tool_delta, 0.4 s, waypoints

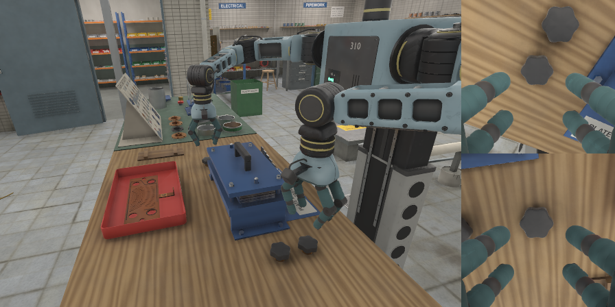R -98 341 880, 0 100 0, -99 0 -15, 44, tips 19 -30 131, 19 30 131, -19 30 131, -19 -30 131. L 150 335 445, 0 100 0, -65 0 76, 43, tips 18 29 130, 19 -30 131, -19 -30 131, -19 30 131. Base. Camera 1291, -1 41 91, 100 3 0

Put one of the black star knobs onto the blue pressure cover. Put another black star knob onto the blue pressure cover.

R502499574500500498501t500500499i500500501m500500501r500500500 L500500580500500499501i500500500m500500500r500500500
